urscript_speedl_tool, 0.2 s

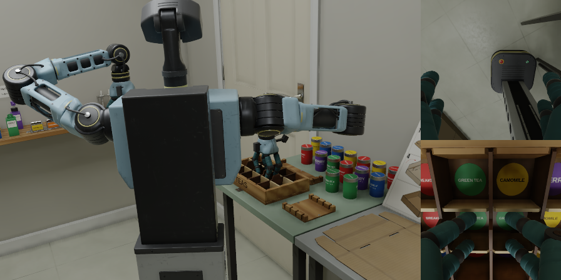R 167 594 1388, -1 100 1, 46 1 -89, 30, tips 19 -23 131, 19 23 131, -19 26 131, -19 -29 131. L -311 356 1364, 0 100 0, 100 0 -5, 112, tips 19 66 131, 19 -66 131, -19 -66 131, -19 66 131. Base. Camera 649, -2 31 95, 100 7 0

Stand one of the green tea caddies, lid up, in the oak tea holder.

speedl(in_tool([-0.002, -0.002, -0.011, 0.00, 0.00, 0.00]), a=5) # right
rq_move(200) # right
set_thumb([0.000, 0.024, -0.003]) # right
set_index([0.000, -0.032, -0.005]) # right
set_middle([0.000, -0.028, -0.005]) # right
set_ring([0.000, 0.042, -0.005]) # right
speedl(in_tool([0.000, 0.000, 0.000, 0.00, 0.00, 0.00]), a=5) # left
rq_move(0) # left
set_thumb([0.000, 0.000, 0.000]) # left
set_index([0.000, 0.000, 0.000]) # left
set_middle([0.000, 0.000, 0.000]) # left
set_ring([0.000, 0.000, 0.000]) # left
set_base([0.000, 0.000, 0.00])
